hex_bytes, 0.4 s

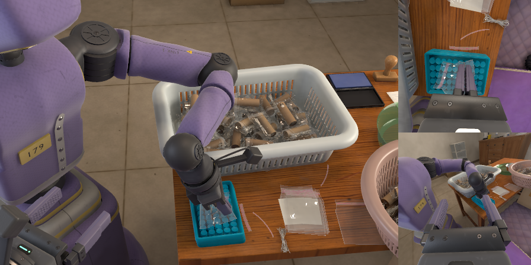R -156 440 318, 46 7 88, 88 4 -47, 68. L 49 662 484, 43 90 4, 10 0 -99, 2. Camera 707, 0 69 72, 100 0 0

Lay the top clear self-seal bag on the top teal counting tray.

8008008008008008000007FD7FD7FD800800800A78
